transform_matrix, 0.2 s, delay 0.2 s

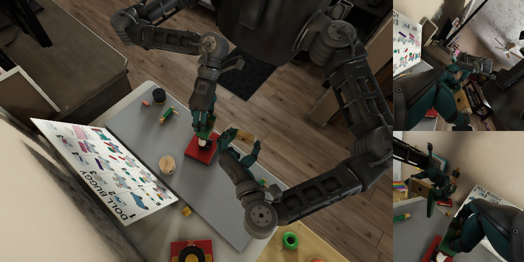R 415 93 200, 12 22 -97, 95 26 18, 53, tips 15 14 124, 24 83 125, 6 82 125, -10 43 56. L 411 221 246, -93 -29 -21, -29 96 -1, 65, tips 14 -5 124, 24 -84 125, 6 -86 126, -10 -43 56. Base. Camera 716 308 817, -36 -31 -88, -67 74 2
right matrix: -0.294 0.948 0.123 0.415 0.939 0.263 0.220 0.093 0.177 0.180 -0.968 0.200; gripper: 0.053; thumb: 0.015 0.014 0.124; index: 0.024 0.083 0.125; middle: 0.006 0.082 0.125; ring: -0.010 0.043 0.056
left matrix: -0.207 -0.292 -0.934 0.411 -0.051 0.956 -0.287 0.221 0.977 -0.012 -0.213 0.246; gripper: 0.065; thumb: 0.014 -0.005 0.124; index: 0.024 -0.084 0.125; middle: 0.006 -0.086 0.126; ring: -0.010 -0.043 0.056
base: 0.000 0.000 0.000

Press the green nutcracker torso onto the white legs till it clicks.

right matrix: -0.294 0.948 0.122 0.415 0.939 0.263 0.220 0.092 0.176 0.180 -0.968 0.185; gripper: 0.038; thumb: 0.020 0.060 0.107; index: 0.022 0.058 0.121; middle: 0.005 0.059 0.119
left gripper: 0.050; thumb: 0.017 -0.034 0.121; index: 0.023 -0.069 0.124; middle: 0.006 -0.073 0.124
